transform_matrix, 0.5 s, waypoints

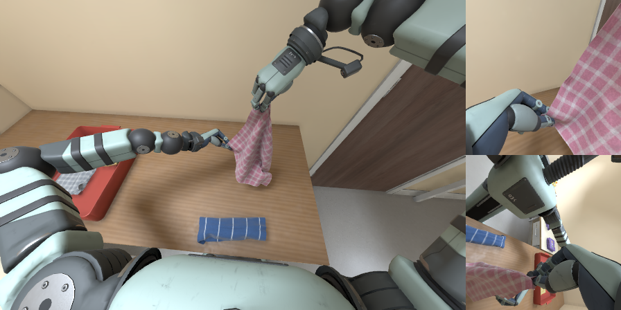R 420 -33 409, 16 27 -95, -74 67 6, 0, tips 8 31 105, 16 38 104, 4 42 105, -8 36 47. L 473 52 189, -11 -79 -60, -99 15 -1, 0, tips 14 -36 105, 23 -41 105, 5 -39 105, -8 -36 47. Base. Head 5 55. Camera 126 7 637, 57 5 -82, 9 -100 0
right matrix: -0.651 -0.742 0.158 0.420 -0.696 0.667 0.266 -0.033 -0.302 0.063 -0.951 0.409; gripper: 0.000; thumb: 0.008 0.031 0.105; index: 0.016 0.038 0.104; middle: 0.004 0.042 0.105; ring: -0.008 0.036 0.047
left matrix: -0.103 -0.988 -0.114 0.473 -0.592 0.153 -0.791 0.052 0.799 -0.014 -0.601 0.189; gripper: 0.000; thumb: 0.014 -0.036 0.105; index: 0.023 -0.041 0.105; middle: 0.005 -0.039 0.105; ring: -0.008 -0.036 0.047
base: 0.000 0.000 0.000
head: 0.088 0.961

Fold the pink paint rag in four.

right matrix: -0.837 -0.503 0.216 0.445 -0.453 0.858 0.243 -0.052 -0.308 0.105 -0.946 0.406; thumb: 0.015 0.054 0.095; index: 0.016 0.029 0.100; middle: 0.004 0.031 0.099; ring: -0.008 0.036 0.046
left matrix: -0.204 -0.969 -0.140 0.515 -0.767 0.248 -0.593 0.069 0.609 -0.014 -0.793 0.218; thumb: 0.015 -0.059 0.095; index: 0.017 -0.030 0.100; middle: 0.004 -0.029 0.099; ring: -0.008 -0.035 0.047
